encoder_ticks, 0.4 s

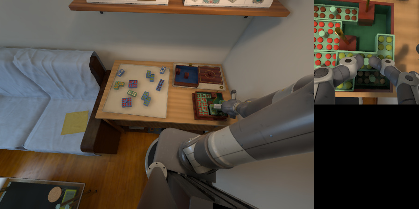R joints 49 11 8 145 77 23 -47, 431 -190 116, 50 4 -86, 18 -98 6, 7, tips 0 -17 175, 30 94 177, 0 14 177, -30 94 176. Torso joints 699. Base. Camera 1 172 788, 44 11 -89, 24 -97 0
2603,2172,2138,3698,2928,2311,1509,7,0,-17,175,30,94,177,0,14,177,-30,94,176,699,0,0,2048

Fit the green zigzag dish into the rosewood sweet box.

2603,2244,2139,3703,3139,2305,1282,0,0,4,165,30,94,177,0,-17,160,-30,94,176,699,0,0,2048
